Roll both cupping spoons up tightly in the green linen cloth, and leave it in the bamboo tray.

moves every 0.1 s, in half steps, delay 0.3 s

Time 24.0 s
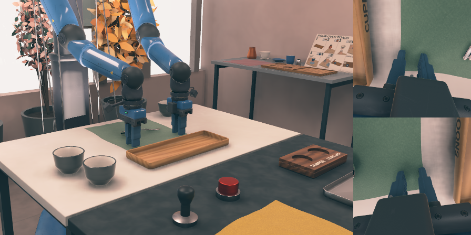C515 R466616574500600500564500423024e406529620 L506616608500600500435500576024e472529675

R500506500500500500493 L501508502502500499493
hold
hold
R498506501501500502504
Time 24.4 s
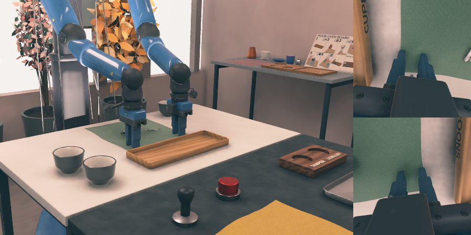C515 R466616574500600500564499423024e407528619 L506616608500600499435500576024e472528674

hold
hold
R499506502500500500494 L499508502501500502494
R497506505 L497508505
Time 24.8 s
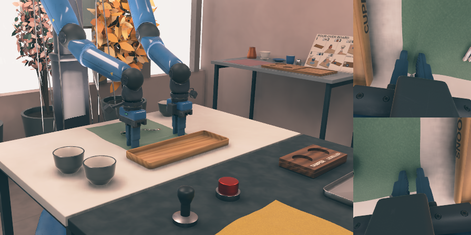C515 R466616574500600499564499423017e407528619 L506616608500600500435500576017e472528674

R494506508502500501491 L494508510502500499496
R492506508 L492508510
R492506508500500500492 L492508510501500502495
R492506508 L491508513
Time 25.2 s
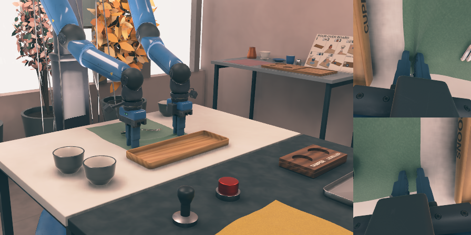C515 R466616574500600499564499423018e406529620 L506616608500600500435500576006e472528675

R492506508501500502495 L493508512
R493506506
L497508505
hold
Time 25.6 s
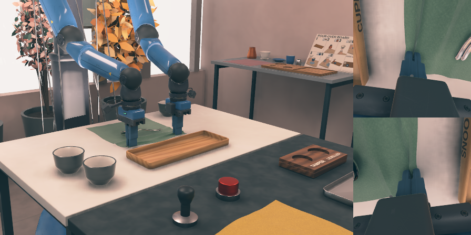C515 R465616575501600499564499423002e405530621 L504616610500600499435501576001e471530677

hold
R495480505492500494500 L496482507492500494500
R490454511484500486500 L491456513484500486500
R481446522478500481500 L481446522478500481500
R468452535476500479500 L470452535476500479500
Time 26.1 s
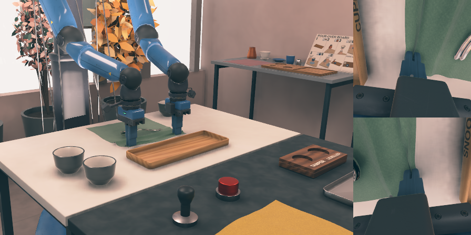C515 R464616576500600499564499423002e404531622 L504616610500600499435501576001e470531678

R460464546474500478500 L462464545475500477500
R457476549474500480500 L461476547475500477500
R460492546478500481500 L464492545478500481500
R466508538481500482500 L468508537481500484500
